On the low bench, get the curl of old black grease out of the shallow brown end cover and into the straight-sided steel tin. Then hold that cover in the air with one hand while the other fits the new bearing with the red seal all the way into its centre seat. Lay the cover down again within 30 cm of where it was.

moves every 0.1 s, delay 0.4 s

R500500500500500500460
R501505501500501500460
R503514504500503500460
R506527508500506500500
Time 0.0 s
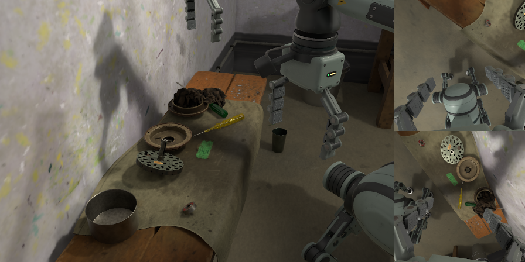C532 R500575484500600500452500588116e571518531 L540590382500600500452500588116e598541321

R509538511500510500460
R510543512500511500460
R509542510500510500460e507534513
R509541509500510500460e509511508
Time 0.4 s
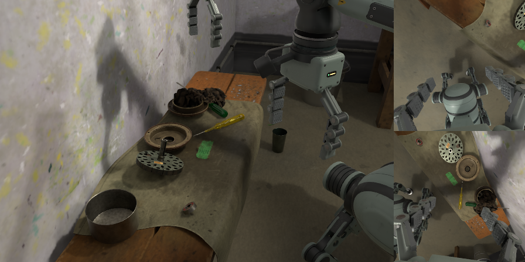C532 R502584486500600500459500591089e572522534 L540590382500600500452500588116e599541321

R510543511500511500473
R507544512500512500500
R497540507500512499500
R486532500501511499500
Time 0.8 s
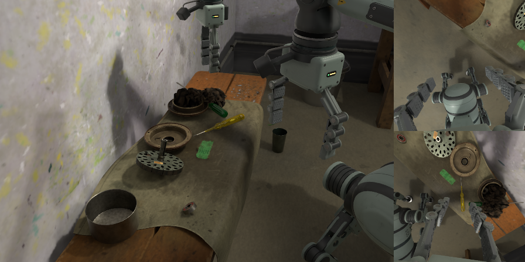C532 R506600490500600500472500596037e575535540 L540590382500600500452500588116e599541321

R477521494501509500500e484573493
R472513491500509501500
R467510488500509501500
R461513485500510500500e471549464
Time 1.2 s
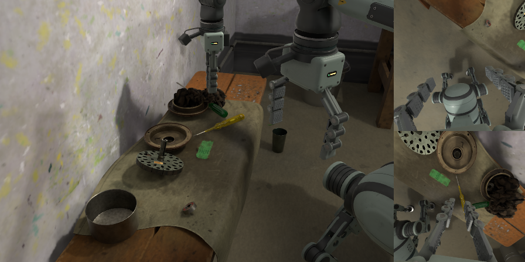C532 R503619493501600500492500600025e574544540 L540590382500600500452500588116e599541321

R456514483501511500500
R454514483501511501500
R456515484501510501500
R462519488501508501500
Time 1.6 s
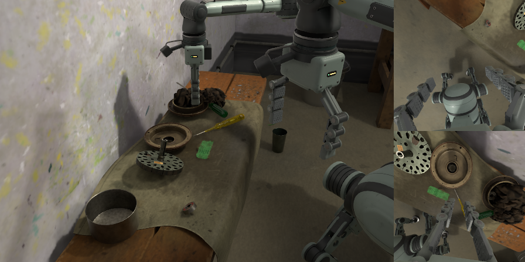C532 R487625487501600499507501600025e564572529 L540590382500600500452500588116e599541321

R469521493500505502500
R479519499500503502500
R488513502
R495506502
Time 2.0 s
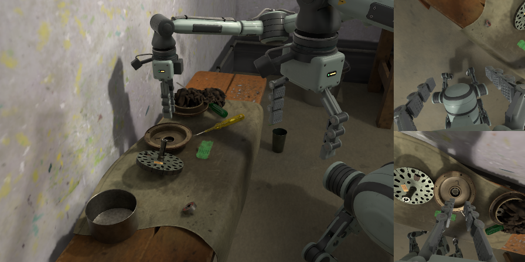C532 R471631481502600500520500598025e550581509 L540590382500600500452500588116e599541321

hold
R499500501
hold
R500500500
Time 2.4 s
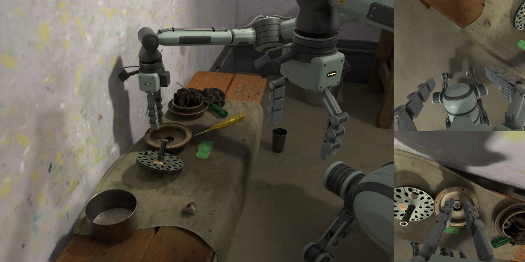C532 R465637480500600500522500597025e547582502 L540590382500600500452500588116e599541321

R500502499
R500507499
R500513499
R500518500
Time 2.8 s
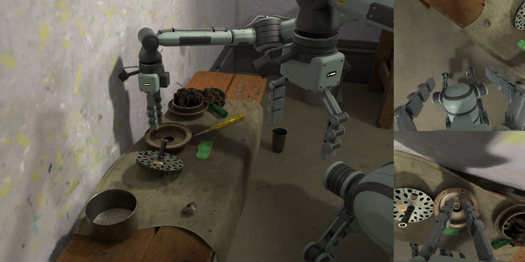C532 R465637481500600500522500597025e547582503 L540590382500600500452500588116e598541321

R500519500
R500516500
R500511500
R500507500
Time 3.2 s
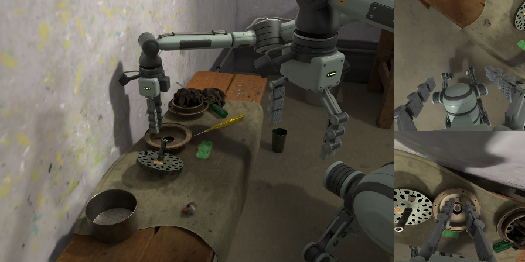C532 R465643480500600500522500598025e547583501 L540590382500600500452500588116e598541321

R500505500
R500504500
R500503500
hold
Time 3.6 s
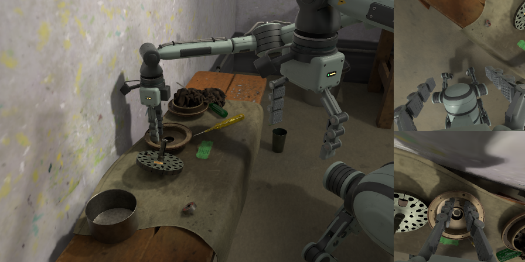C532 R465648480500600500522500597025e548585500 L540590382500600500452500588116e599541321

hold
R500502500500499499490
R500502500500499499490
R500502500500500500475
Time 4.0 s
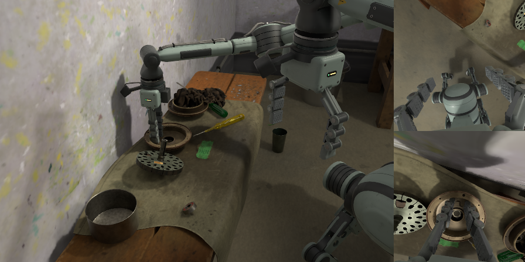C532 R465649480500600500522500597025e548585500 L540590382500600500452500588116e599541321

hold
hold
hold
hold
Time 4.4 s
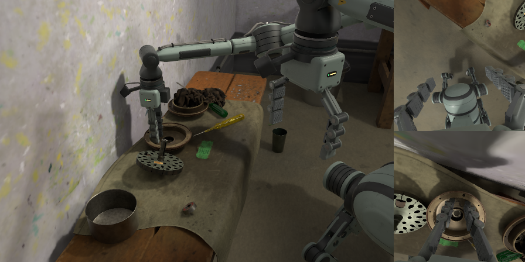C532 R465649480500600500522500598025e547585500 L540590382500600500452500588116e599541321

hold
hold
hold
hold
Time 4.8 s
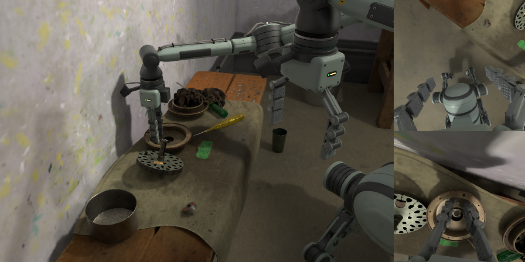C532 R465649480500600500522500598012e547585500 L540590382500600500452500588116e599541321

hold
R500498500
R500494500
R500484500
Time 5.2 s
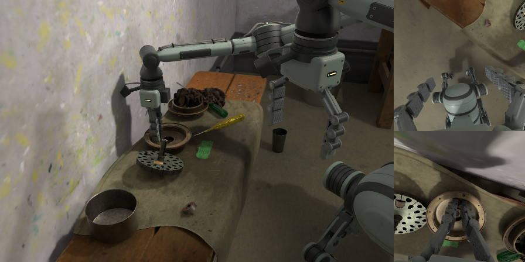C532 R465649480500600500522500598010e547585500 L540590382500600500452500588116e599541321

R500474499
R501464496
R502458492
R503456487500500500500
R502459480500500501500e494487499
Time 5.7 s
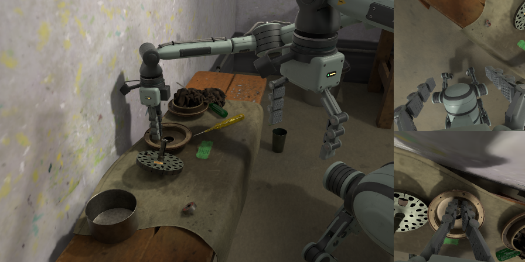C532 R465644480500600500522500598010e547583501 L540590382500600500452500588116e598541321

R499470470499500503500
R495483461497500505500
R491494454496500507500
R489499450496500508500
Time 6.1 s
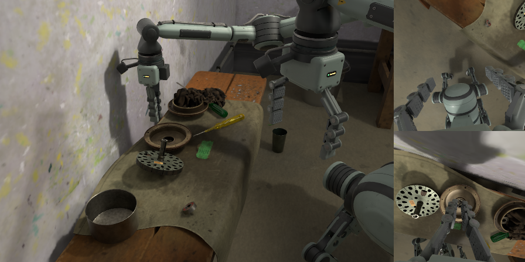C532 R466626476499600500522500598010e545578502 L540590382500600500452500588116e598541321

R489502448496500509500
R488502449496500509500
R488501450496500509500
R489501449496500509500
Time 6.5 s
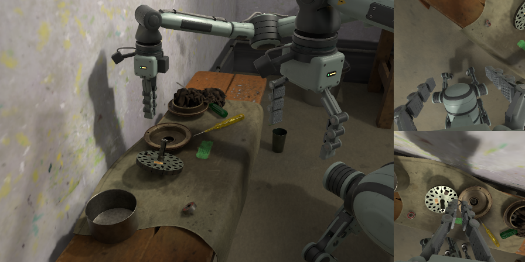C532 R462619454489599495521507597010e542580495 L540590382500600500452500588116e598541321

R489501449496500509500
R489501450497500509500
R489503451497500508500
R490507452497500507500
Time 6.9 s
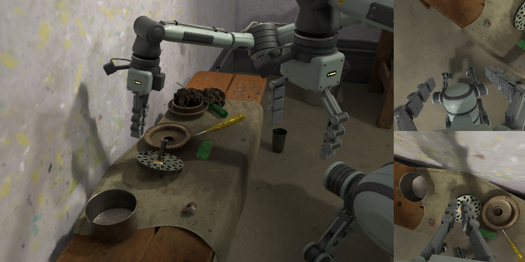C532 R458620434478597491520514597010e540583483 L540590382500600500452500588116e598541321

R492512458498500505500
R494516464499500503500
R495515473
R497511483
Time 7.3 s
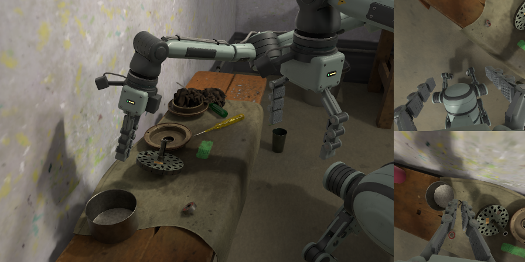C532 R452621412466593486518521596010e539584469 L540590382500600500452500588116e598541321

R499506493
hold
hold
hold
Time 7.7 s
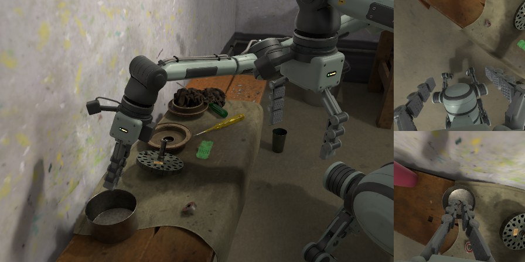C532 R450627397463592485518523596010e539584458 L540590382500600500452500588116e599541321

hold
hold
hold
hold
R499509501
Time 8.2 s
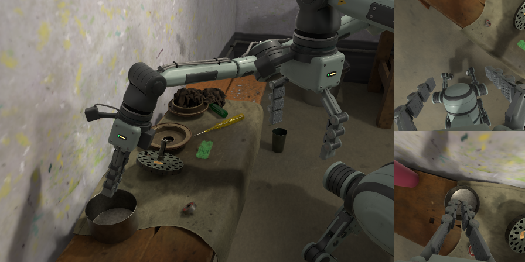C532 R450628396462591485517523596010e539584458 L540590382500600500452500588116e599541321

R499518501
R499528500
R498533500e503506497
R496531499
R495524498
R496516498
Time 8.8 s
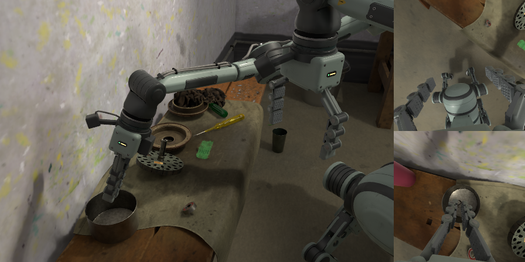C532 R449635397463592485518523596010e540586457 L540590382500600500452500588116e599541321

R496510499500500500513
R498504499
hold
hold
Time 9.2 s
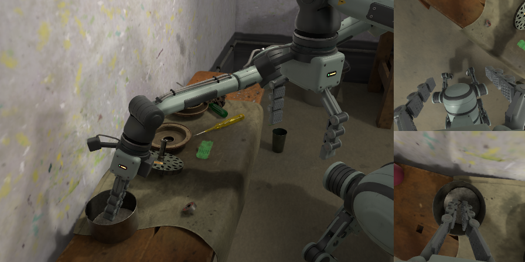C532 R447647396463592485518523596010e541587453 L540590382500600500452500588116e598541321

hold
hold
hold
hold
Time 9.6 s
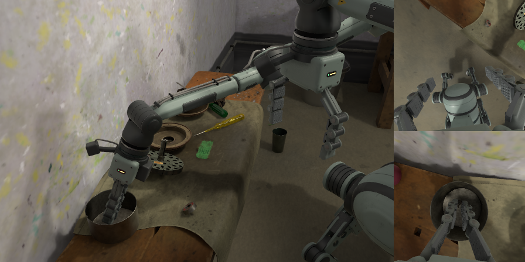C532 R447647396463592485517523596014e541586452 L540590382500600500452500588116e598541321

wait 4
R500500499
hold
hold
hold
R502491501
R505481502500500498500
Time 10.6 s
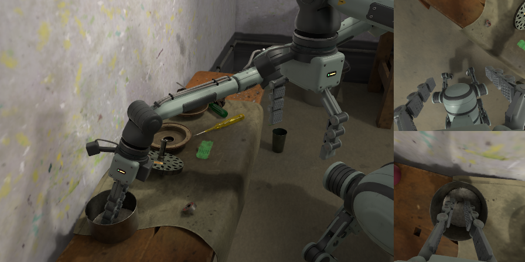C532 R447647396463592485518523596023e541586451 L540590382500600500452500588116e598541321

R508470503499501496500
R511463504499502494518
R517468507500503491500
R522480507500503487500
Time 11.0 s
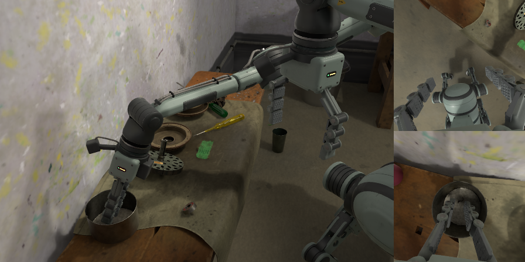C532 R448643396464592485518523596023e541586454 L540590382500600500452500588116e599541321

R526491509500504484500
R529496510499505482500
R531499510499505481500
R531501510499505481500
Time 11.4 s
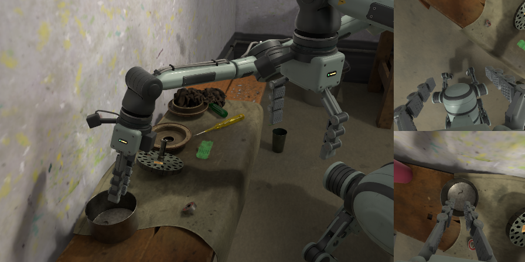C532 R455630399476596485524521595030e539583457 L540590382500600500452500588116e598541321

R530504510499505481500
R529509510500505481500
R529518509500505481500
R527524508499504482500
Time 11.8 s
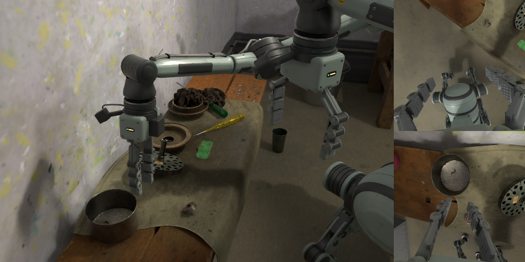C532 R469629403501599484536514592041e538583458 L540590382500600500452500588116e598541321

R520521506499503486500
R513514504500502491500
R507507502
hold
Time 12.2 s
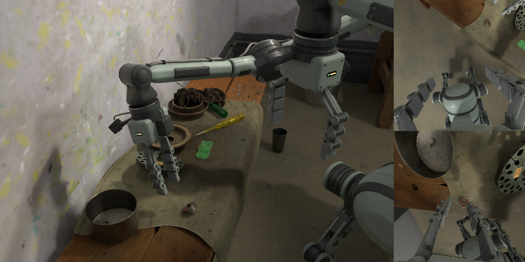C532 R481636407527595482546504589041e540585458 L540590382500600500452500588116e598541321

R500500500500500500500
hold
R500501500
R502506499
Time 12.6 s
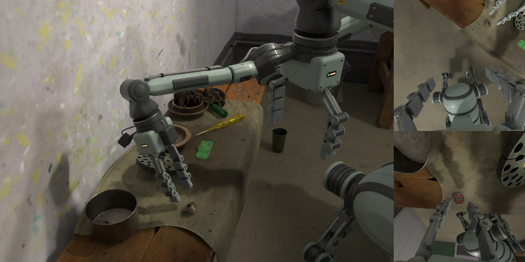C532 R485640408534592481547500588041e540586457 L540590382500600500452500588116e598541321

R504513497
R506517496
R507518496
R505514497
R503509498
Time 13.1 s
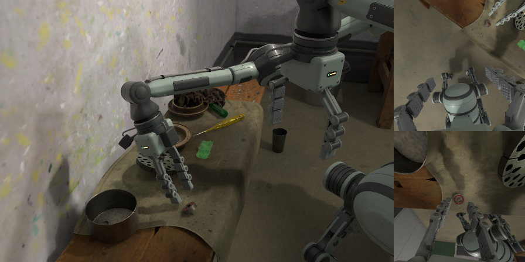C532 R486643408534592481547500588041e541587457 L540590382500600500452500588116e599541321

hold
hold
R500500501500500500460
R500500501500500500460e498497503
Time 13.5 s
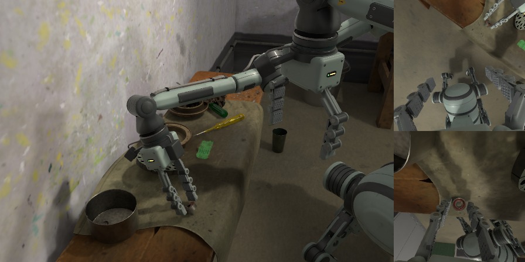C532 R488649406534592481547500588041e542591457 L540590382500600500452500588116e598541321

R500500500500500500460e498497502
R500500500500500500461
hold
R500500500
hold
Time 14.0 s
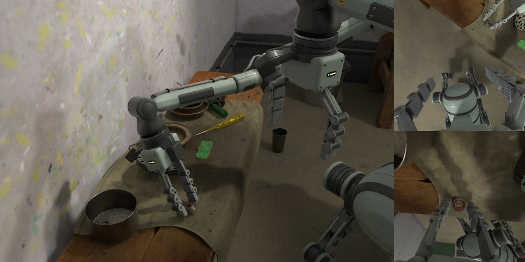C532 R488649406534592482547500588035e542590458 L540590382500600500452500588116e599541321

hold
hold
hold
hold
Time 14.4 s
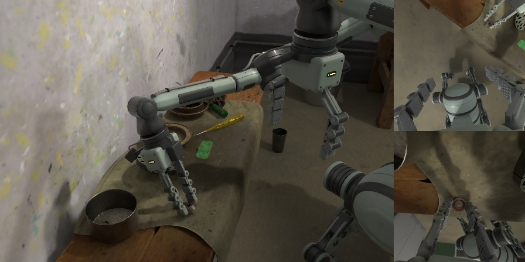C532 R488649406534592482547500588033e542590457 L540590382500600500452500588116e598541321

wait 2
R500497500
R500493500
R500488500
R500487500
R500488500
R500491500499497500500
R500495500493481503500
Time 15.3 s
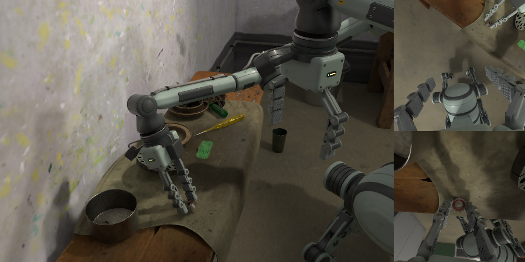C532 R488646406534592482547500588033e542590458 L540590382500600500452500588116e599541321

R500498500486463507500
R500500500483456509500
R500500500483455509500
R500500500483454509500
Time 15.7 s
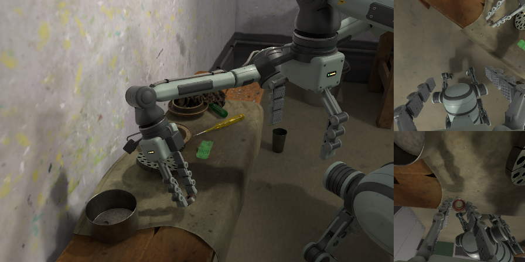C532 R488642406535592482536505593033e541588459 L540590382500600500452500588116e599541321

R500500500484458509500
R500500500490474505500
hold
hold
